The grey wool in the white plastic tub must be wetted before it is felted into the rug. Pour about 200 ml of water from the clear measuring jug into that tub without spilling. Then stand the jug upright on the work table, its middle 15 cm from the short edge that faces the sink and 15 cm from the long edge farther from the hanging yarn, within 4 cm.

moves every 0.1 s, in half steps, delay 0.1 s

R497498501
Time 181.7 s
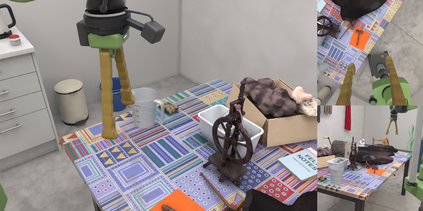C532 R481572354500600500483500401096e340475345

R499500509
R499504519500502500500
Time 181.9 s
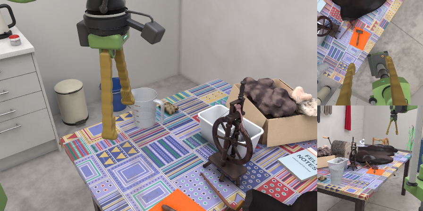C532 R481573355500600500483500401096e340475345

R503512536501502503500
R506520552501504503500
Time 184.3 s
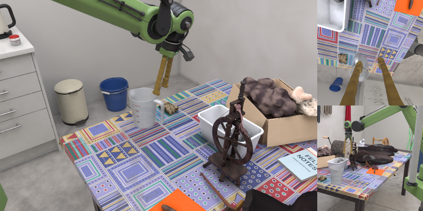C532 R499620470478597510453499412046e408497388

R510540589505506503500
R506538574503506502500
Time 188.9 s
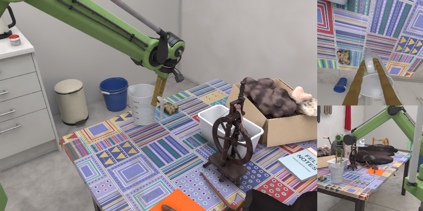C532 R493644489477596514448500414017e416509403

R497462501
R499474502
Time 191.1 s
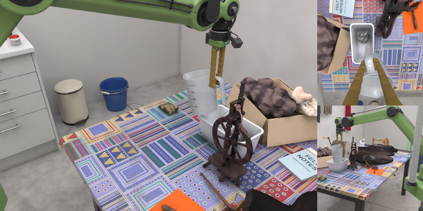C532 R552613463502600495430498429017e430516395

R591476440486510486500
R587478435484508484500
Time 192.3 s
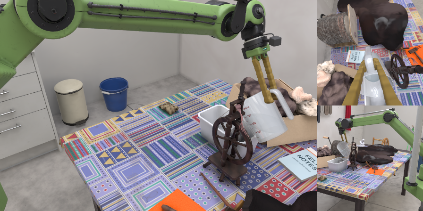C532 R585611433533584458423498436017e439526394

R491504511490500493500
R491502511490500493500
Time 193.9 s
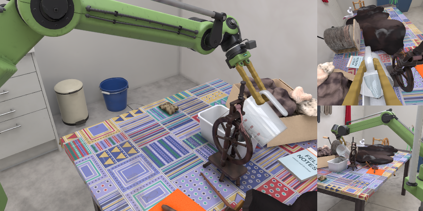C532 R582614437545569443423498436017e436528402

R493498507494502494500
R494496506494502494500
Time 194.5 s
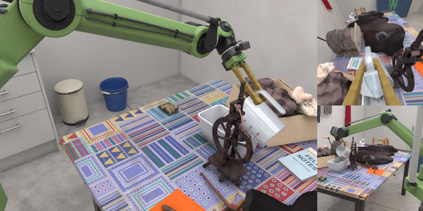C532 R580615439548563439423498437017e435529404

R493496507493500496500
R493496507493500496500
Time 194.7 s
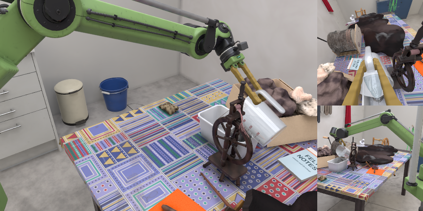C532 R580615440549561438423498437017e435529405

R494496506495500497500
R492498504495500497500
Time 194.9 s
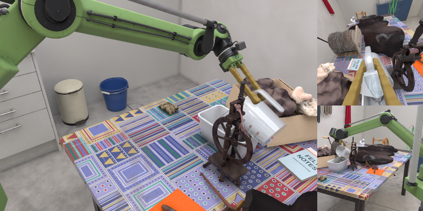C532 R579615440550559437423498437017e435530406

hold
hold
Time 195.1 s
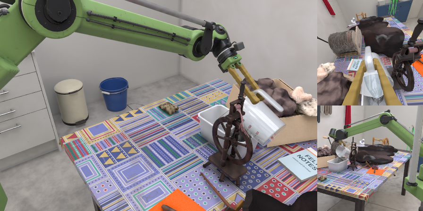C532 R579615441551558436423498437017e435530407

hold
hold
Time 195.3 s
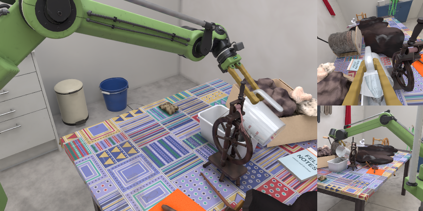C532 R579615440550558436423497437017e435530407

hold
hold
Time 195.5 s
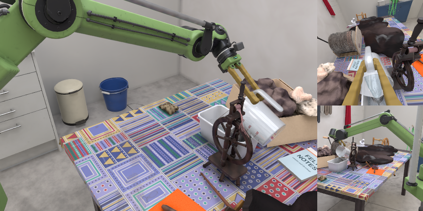C532 R579615440550558436423498437017e435530407

hold
hold
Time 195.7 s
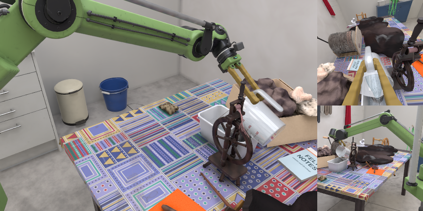C532 R579615440550558436423498437017e435530407

hold
hold
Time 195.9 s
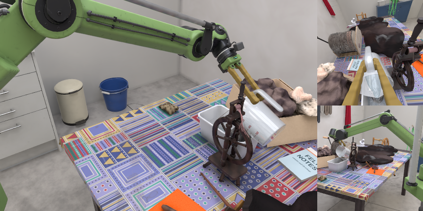C532 R579615440550558436423498437017e435530407

hold
hold
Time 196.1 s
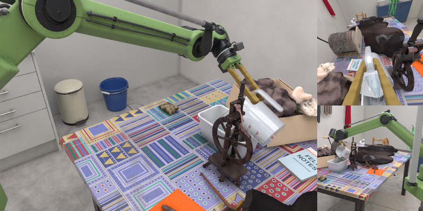C532 R579615440550558436423498437017e435530407

R501494498502500501500
R503494495505500503500
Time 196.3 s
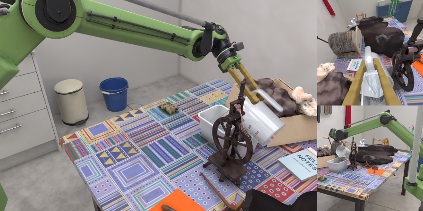C532 R579615440550558436423498437017e435530406

R505492489510500507500
R508490484515500510500
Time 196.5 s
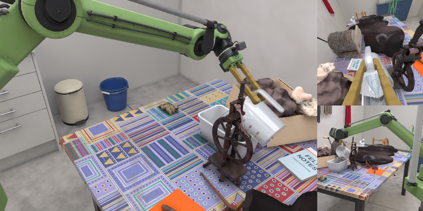C532 R580615439549562438423498437017e435529405

R512486482519500515500
R512484482520500516500
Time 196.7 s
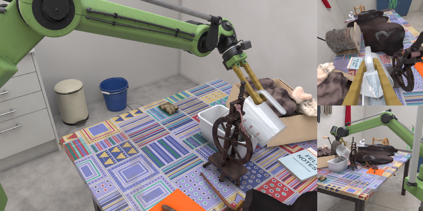C532 R581614437545569443423498437017e436528402

R512482482520500516500
R512482482520500516500
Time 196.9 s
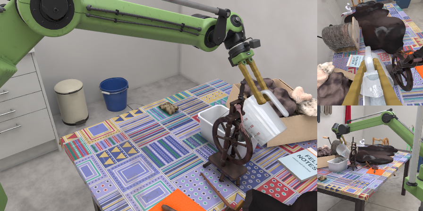C532 R583612435538578451423498437017e437527399

R512480482520500516500
R510480485520498516500
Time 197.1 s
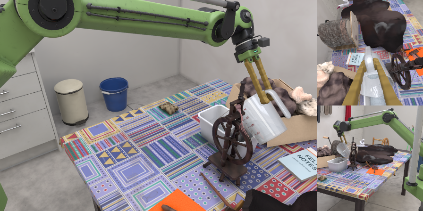C532 R585611434534583455423498437017e438526396

R503478495520498516500
R492482512522500517500
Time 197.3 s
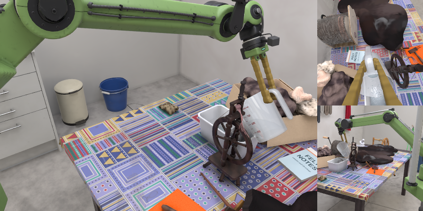C532 R585610433529588462423498436017e440526393

R471488540522500517500
R447492568522498517500
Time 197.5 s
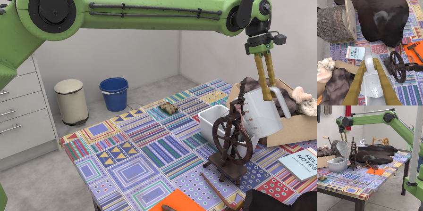C532 R582609438521594472423498436017e440526392

R428496582522498517500
R419502581522498517500
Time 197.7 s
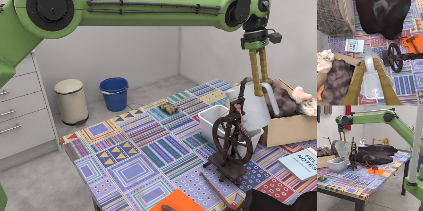C532 R576609445517596478424498435017e438524393

R415508573520498516500
R408510566518496517500
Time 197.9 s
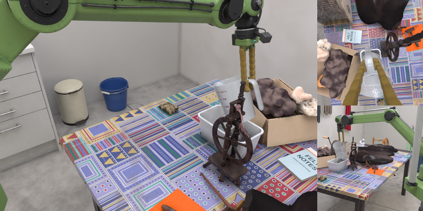C532 R565610454510599488425499434017e435521394

R399514553516496516500
R395516542517496514500
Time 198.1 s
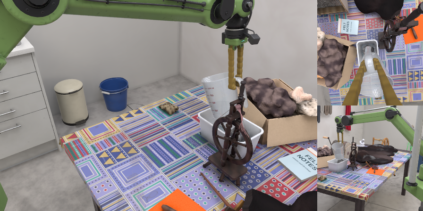C532 R554612459505600494426499433017e431517393

R392518529516494513500
R390520517513492513500
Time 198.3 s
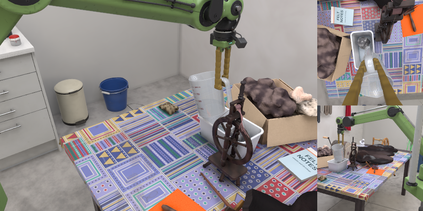C532 R546614462502600498427500431017e425511392

R389522508511494512500
R390522499511494512500
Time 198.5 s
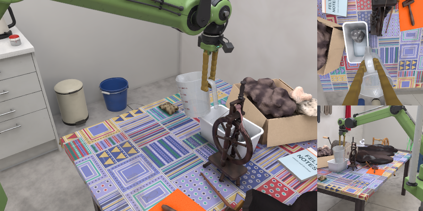C532 R534617462498600503429500430017e420506390

R390520491509492511500
R391520487508492510500
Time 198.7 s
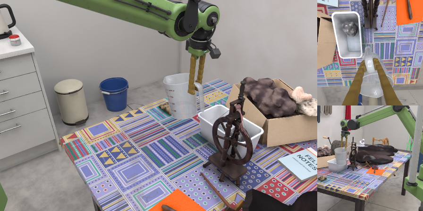C532 R523619462494600506431500428017e415501387

R389520486506492509500
R389522483506492509500
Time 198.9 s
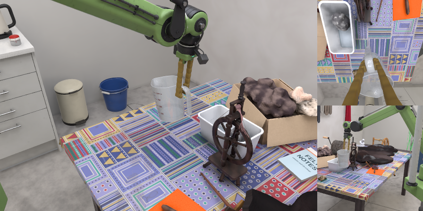C532 R509623460490599509434500425017e409496385

R391524483506494509500
R391524483506494509500
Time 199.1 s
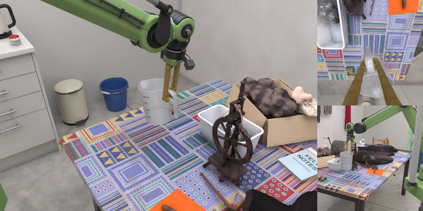C532 R500625458488599511435501424017e404493383

R390524484504492508500
R389526486504492508500
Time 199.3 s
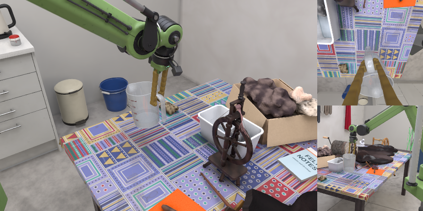C532 R489627457486598512437501422017e400490381

R391530487503494509500
R393534491503494509500
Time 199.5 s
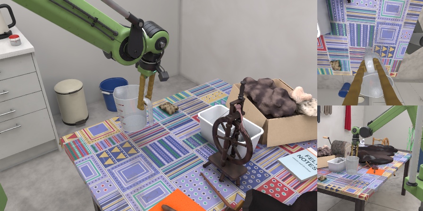C532 R478631455483598513439500421017e396488380

R401540496503494507500
R415544498504494505500
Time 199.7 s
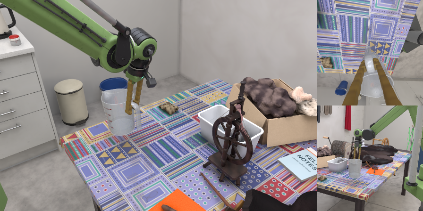C532 R465636455480597514441500419017e393487380

R435546500504496505500
R457544500501498506500
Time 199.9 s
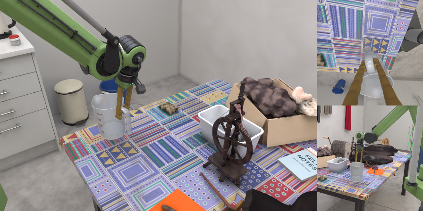C532 R460640454479597515442501419017e393487381

R477540502
R489534502
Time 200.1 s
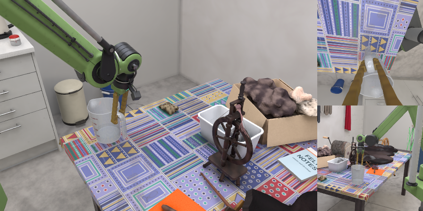C532 R458646455478596515442499418017e395489383

R494526501
R497520501
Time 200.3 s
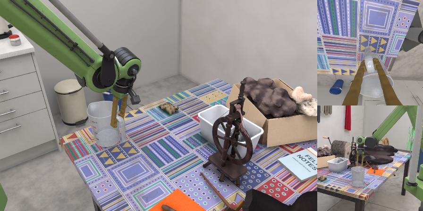C532 R457648455478596515442499418017e397490385

R497514501
R497510501
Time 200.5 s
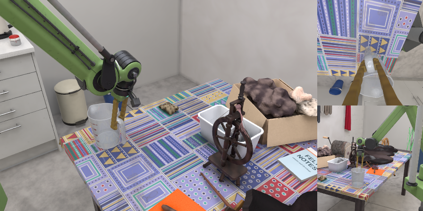C532 R457651455478596515442499418017e398491386

R497506501
R498500499502498501500
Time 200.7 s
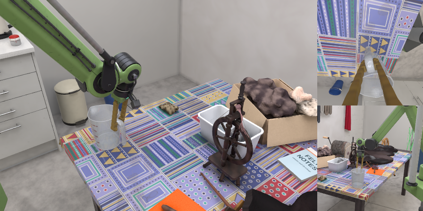C532 R457651455478596515442499418017e398491386

hold
R499496502500500500500
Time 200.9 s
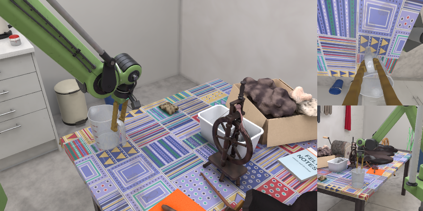C532 R457651455477596515443500418017e399491386

hold
R497498501
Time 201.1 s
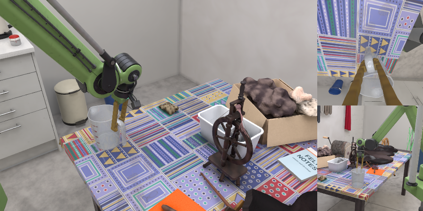C532 R457651455478596515443500418017e398491386

hold
hold
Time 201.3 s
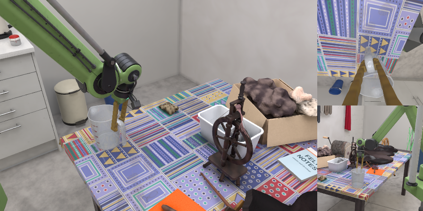C532 R457651455478596515442500418017e398491386

R497498501500500500528
hold
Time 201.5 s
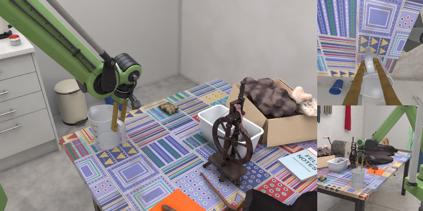C532 R457651455478596515442500418019e398491386

hold
hold
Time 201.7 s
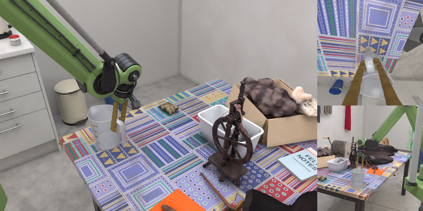C532 R457651455478596515442500418030e398491386

hold
hold
